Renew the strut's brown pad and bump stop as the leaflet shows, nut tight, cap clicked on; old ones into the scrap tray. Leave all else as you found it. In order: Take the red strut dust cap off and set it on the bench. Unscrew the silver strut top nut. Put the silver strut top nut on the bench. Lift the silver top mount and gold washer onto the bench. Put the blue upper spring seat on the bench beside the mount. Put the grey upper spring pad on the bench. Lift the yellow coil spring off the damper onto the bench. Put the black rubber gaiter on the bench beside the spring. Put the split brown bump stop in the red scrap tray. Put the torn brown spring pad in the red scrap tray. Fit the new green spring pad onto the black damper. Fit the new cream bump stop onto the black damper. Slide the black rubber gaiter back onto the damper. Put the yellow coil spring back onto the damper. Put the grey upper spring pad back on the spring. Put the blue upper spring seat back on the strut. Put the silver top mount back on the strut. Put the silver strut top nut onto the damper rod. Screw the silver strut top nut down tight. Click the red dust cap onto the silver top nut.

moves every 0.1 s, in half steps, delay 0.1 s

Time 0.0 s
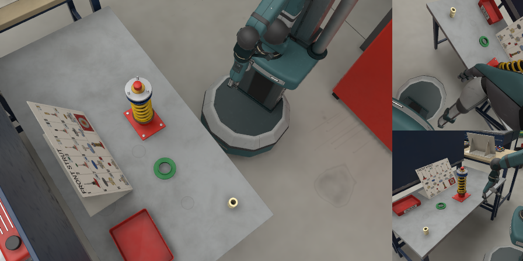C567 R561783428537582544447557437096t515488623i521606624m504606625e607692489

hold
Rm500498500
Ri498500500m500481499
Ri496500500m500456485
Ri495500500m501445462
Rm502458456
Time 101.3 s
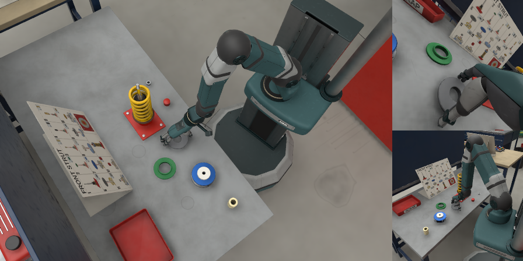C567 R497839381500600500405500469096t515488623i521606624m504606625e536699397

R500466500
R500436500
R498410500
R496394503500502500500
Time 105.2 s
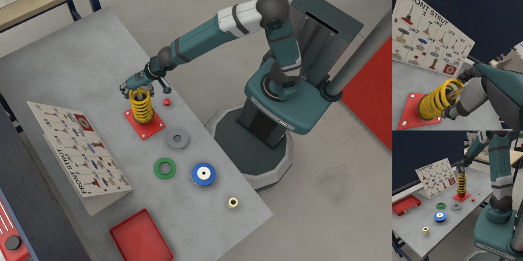C567 R460784404500600500400500493075t515502624i521592626m504593626e560680414

Rt502535497i499481500m500494499
Rt503554488i499467497m501488498
Rt504553487i499467496m501484498
Rt504551486i499465495m501482497
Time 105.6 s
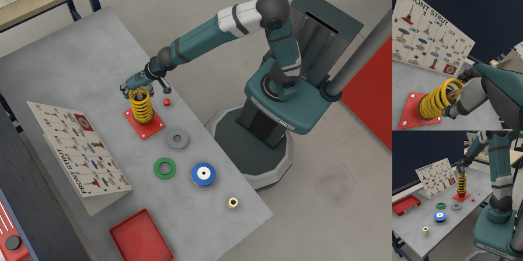C567 R460784404500600500400500493072t515505625i521592626m504592625e560680414

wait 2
Rt503549487
Rt503547489i498468497m500484498
Rt503542492i499472498m500486499
R498496502t502537494i499475499m500488499
Rt502534495i499477499m501489499
Rt501531496i499479500m501489499
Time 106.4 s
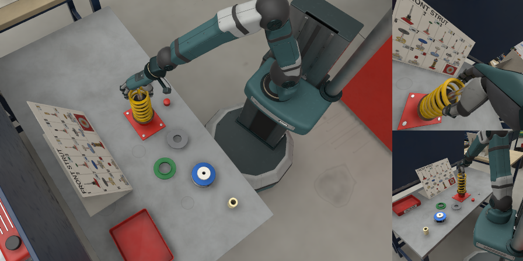C567 R460784404500600500400500493071t515506625i522592626m504592626e560680414

R500496502t502532496i499478500
Rt502538494i499474499m500487499
Rt503547489i498467497m500484498
R500488502t504550487i498465496m500482497
R500478502t504551487
R500454502t503549488i499465496
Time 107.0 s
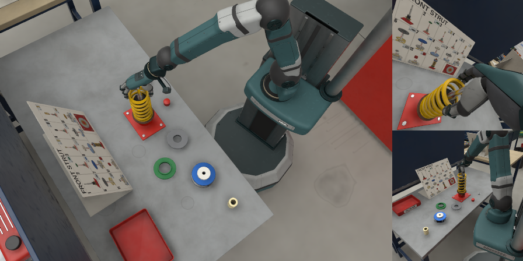C567 R460783404500600500400500493071t516506624i521592626m503592626e560680414

R500428500t503548488i499466496m501483497
R500404500t503545490i499468497m501485498
R502392502t502542492i499471498m501486499
R502388502t502540492i499473498m501487498
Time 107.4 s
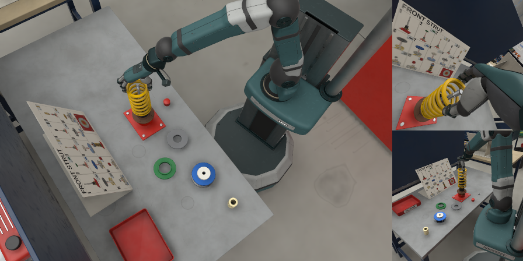C567 R459769404500600500400500493071t516506625i521592626m503592625e566678414

R500386502t502538493i499474498
R500386500t502537494m501488499
R500386500i499474499
R500386500t501536494i499475499
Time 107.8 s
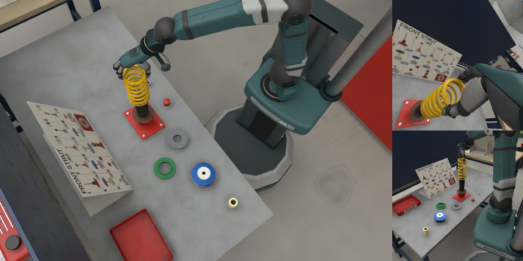C567 R460747404500600500400500493071t516506625i521592625m503592625e574676415

R500384502
R500390502
R500396502t502538493i499473498m501487498
R498416509500502500500
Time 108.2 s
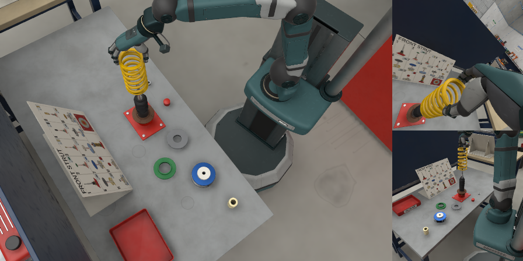C567 R459725404500600500400500493071t515506624i521592626m504592626e577675415

R495438517500504500500
R490468532500506500500
R484494546500510500500
R477520561500512500500
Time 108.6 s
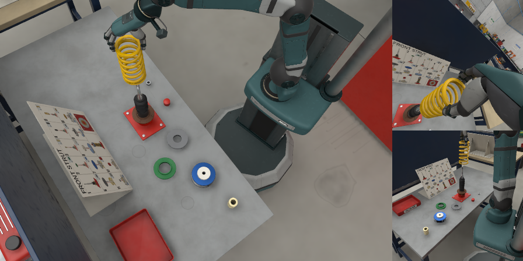C567 R458715408500600500400500497071t515506624i521592625m504592625e575675416

R472538577500514500500t502537494i499474499
R469554585500516502500
R470562587500516502500
R472570587500516500500
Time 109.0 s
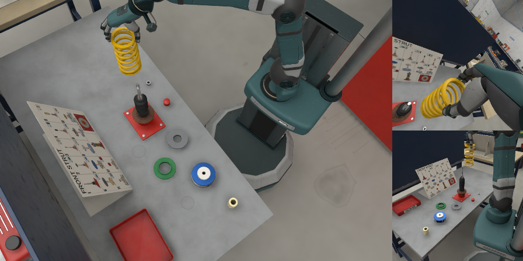C567 R452724423500600500400500508071t515506624i521592626m504592625e570677418

R473574583500514500500
R474580578500514502500
R475584574500512502500
R480590567502510502500
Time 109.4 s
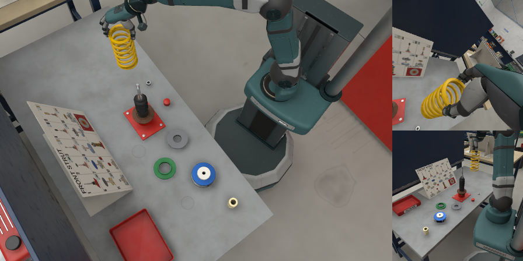C567 R446741439500600500402500518071t515506624i521592626m504592625e563679422

R481594559502508502500
R485598550500508500500
R488602543500508500500
R490606534
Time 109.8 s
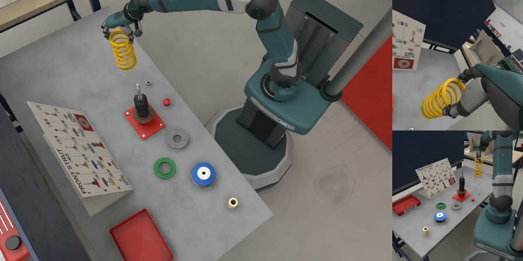C567 R442762450501600500403501524071t515506624i521592626m504592625e554684426

R491606528502504502500
R496604521
R497600515500502502500
R499586506
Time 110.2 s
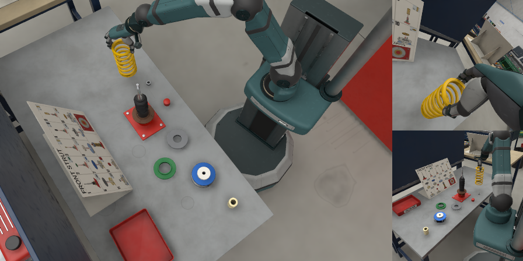C567 R440785455500600500404500527071t515506624i521592626m504592625e545690430

R500568502
R504546501
R504528501
R502512502t502538493i499473498
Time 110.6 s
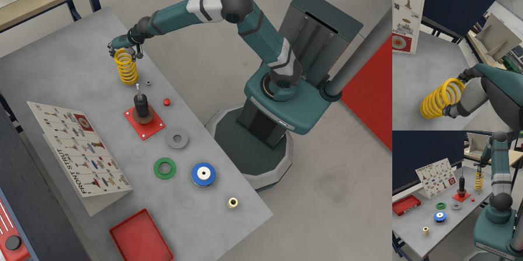C567 R440799456500600500404500527071t515506624i521592626m504592625e539695432

hold
hold
hold
hold
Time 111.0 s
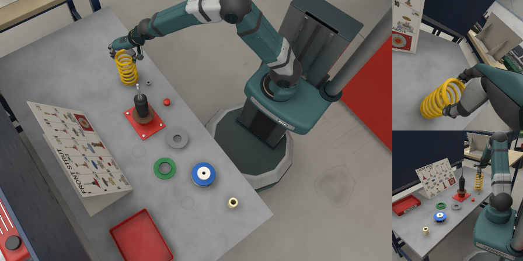C567 R440800456500600500404500527071t515506624i522592625m504592625e538696432

hold
R502494500
Rt502537494i498474499
hold
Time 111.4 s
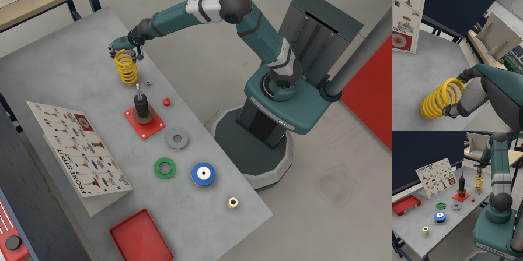C567 R440800456500600500404500527071t515506624i522592625m504592625e538696432

hold
R502498500t501525498i499483500m501492499
Rt500506500i500496500m500498500
Rt500499500i500501500m500501500
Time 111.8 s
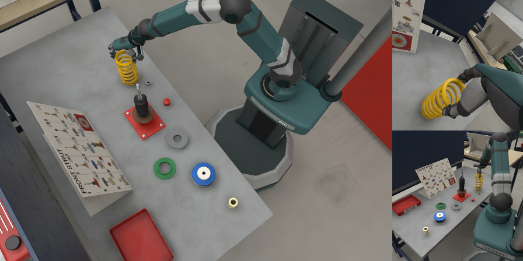C567 R440801456500600500404500527072t515505624i521592625m504592625e538696432

R500494502t500497500i500504500m500504500
Rt500493499i500506500m500506500
Rt500481497i500513498m500514500
Rt500483498i500510499m500511500
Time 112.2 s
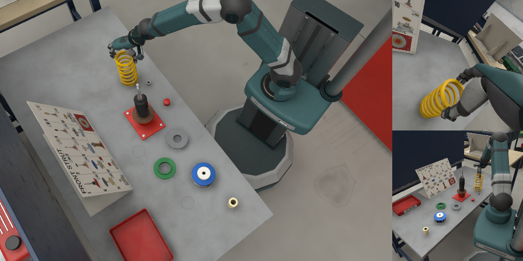C567 R440800456500600500404500527084t515499624i521598625m504598626e538696432

R502502500t500491499
Rm500501499
Rt500503501
R500496500i500501500
R500482500
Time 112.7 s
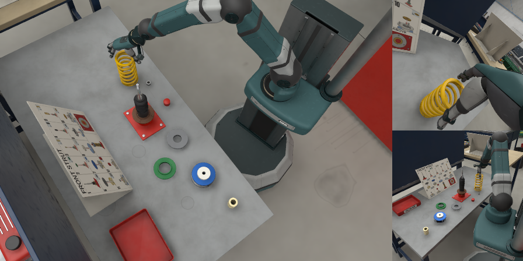C567 R440800456500600500404500527096t515486623i521605625m504607625e538696432

R499460496500498500500t500508502i500491501m500491501
R500434488502494500500t500509501i500486501m500487500
R500422478506488501500t500508501i500493500m500487500
R499434462511480502500t500505500i500496500m500495500
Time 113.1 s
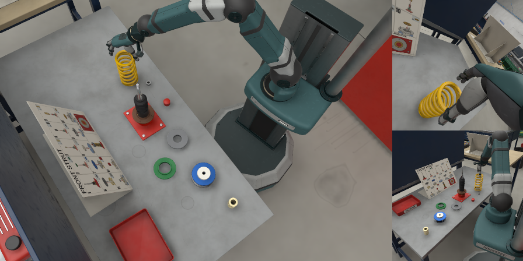C567 R440793455500600501403500525089t515494624i521596626m504599625e541693431

R497454450515472503500t500505500m500497500
R497470442517468503500t500502500
R501478439517468503500t500510501i500493500m500495500
R504480436517468505500t500503500i500499500m500499500
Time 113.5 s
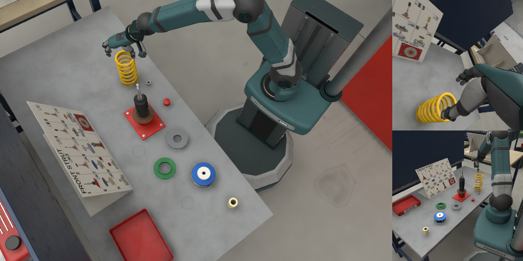C567 R440782446497599511400496508077t515500624i521593626m504593625e547689426

R508482435517468505500t500511500i500494500m500496500
R512482437519468504500t500497499i500503500m500502500
R516482436519468504500
R522480435520468506500
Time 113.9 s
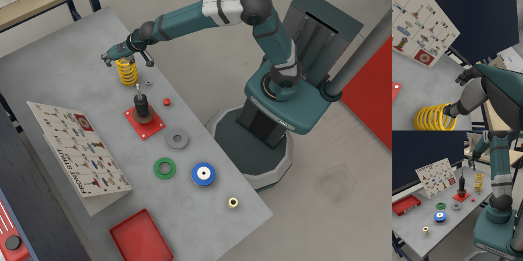C567 R441778434490597522402493484066t515508625i521588626m504589625e551685421

R526480436518468507500
R534482434518468507500
R539482436518468507500
R545482436518468507500
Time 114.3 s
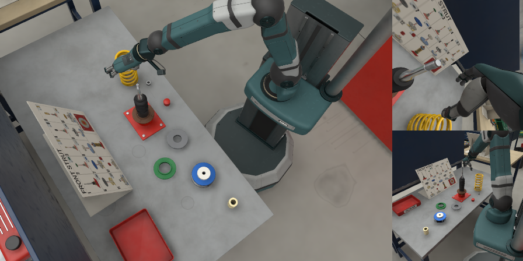C567 R446774422479592532408493461075t515502624i521592626m504592625e558681417

R551482437518468507500
R557486436518468507500
R561492437518468507500
R562506439518468507500
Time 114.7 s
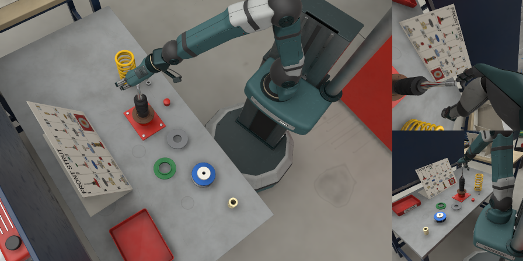C567 R456770409466586538420495440075t515502624i521592626m504592625e569677414

R560524442516470507500
R551552449514474508500
R541576460511480506500
R525594473507486503500
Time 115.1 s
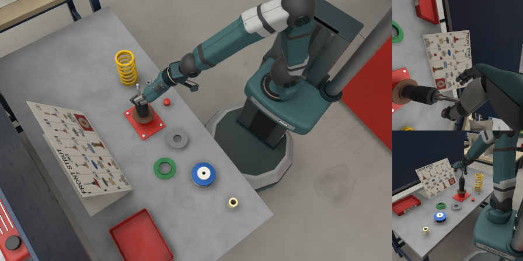C567 R467774398453579540434498425075t515502624i521592626m504592625e576675413

R510596488502494502500
R489582506500500500500
R474562521500506500500
R463538529500508500500
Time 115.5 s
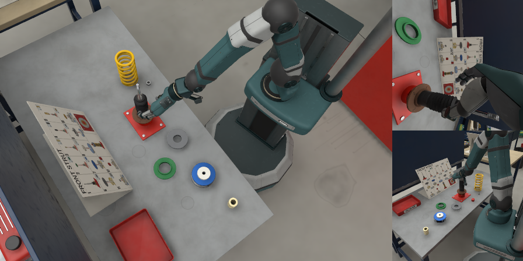C567 R469793396449577540438500421075t515502624i521592626m504592625e563679410

R460522534500508500500
R465514531500508500500
R476510523500506500500
R488504510
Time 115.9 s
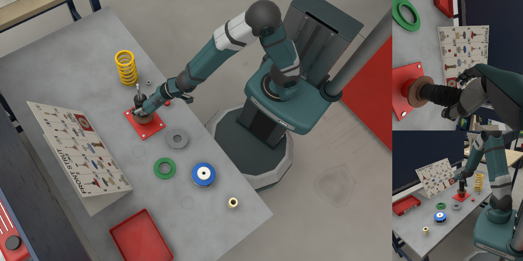C567 R462799402452577543434500425075t515502624i521592626m504592625e554684410

hold
hold
Rt500504500i500499499m500498500
Rt500507500i500496499m500495500
Ri500495500
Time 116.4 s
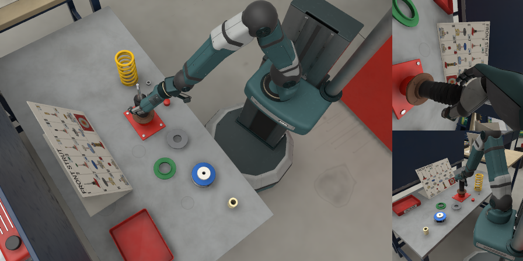C567 R460800403452577543433500426074t515502624i521591625m504592625e553684411

Rt500506500i500493500m500495500
Rt500505500i500493500m500495500
Rt500505500m500495500
Rt500504500i500494500m500495500
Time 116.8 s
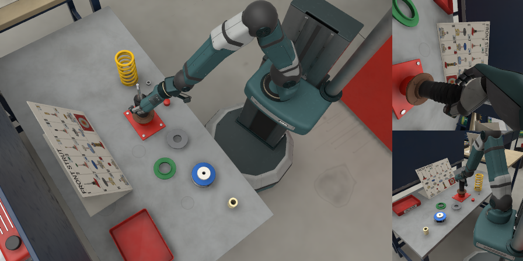C567 R460800403452577543433500426059t515510624i521584625m504585625e553684411

Rt500504500i500495500m500495500
Rt500504500i500495500m500495500
Rt500504500i500495500m500495500
Rt500499500m500495500
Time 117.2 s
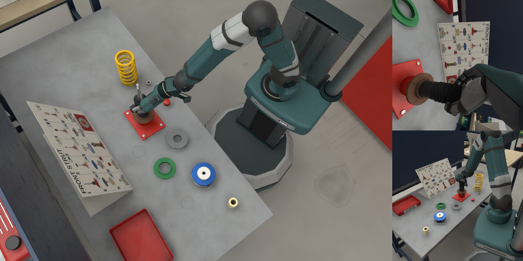C567 R460800403452577543433500426049t515514624i521577625m504579625e553684411

Ri500501500m500495500
Rt500502500i500499500m501500500
R500500502t500509500i500497500
Rt501514499i500493499m500499499
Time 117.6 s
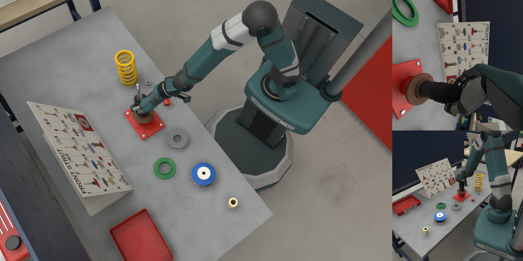C567 R460800403452577543433500426048t515513624i521576625m504575625e553684411

Rm500496499
Rt501512498i499491499m500494499
hold
hold
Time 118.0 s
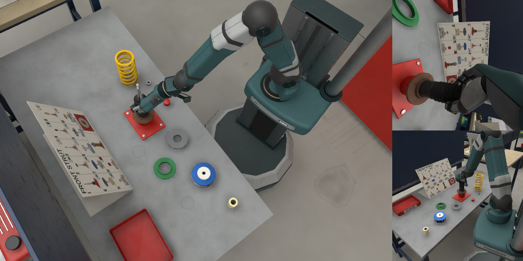C567 R460800403452577543433500426045t515516624i521576625m504576625e553684411

Ri500492499
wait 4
R500502500
hold
hold
R500484500
R500464500
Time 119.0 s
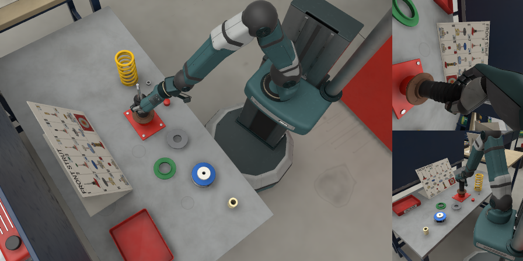C567 R460800403452577543433500426044t515516624i521575625m504576625e552684411

R498434500
R500410500
R500396500
R500392500
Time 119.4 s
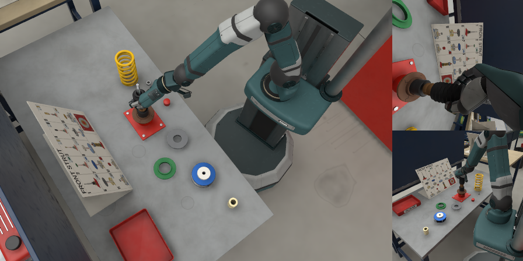C567 R460788403452577543433500426044t515516624i521575625m504576625e562680412

R500392500
R498394500
R500394500
R498396502
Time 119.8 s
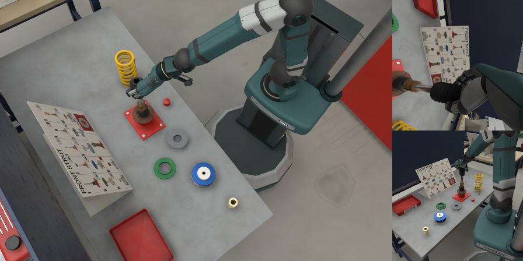C567 R460766403452577543433500426044t515516624i521575625m504576625e576675414

R497408505
R490430510500502500500
R476462525500506500500
R461492542500510500500
